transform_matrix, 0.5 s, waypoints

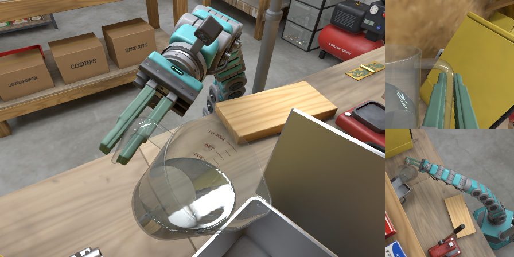R 802 0 1157, 99 -13 -3, -10 -88 47, 10. Camera 955 125 1362, -68 -20 -70, -27 96 -1
matrix: 0.086 -0.097 0.992 0.802 0.458 -0.880 -0.126 0.000 0.885 0.465 -0.031 1.157; gripper: 0.010

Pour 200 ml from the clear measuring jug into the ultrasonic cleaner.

matrix: 0.103 -0.087 0.991 0.805 0.580 -0.804 -0.131 0.017 0.808 0.588 -0.032 1.167; gripper: 0.000
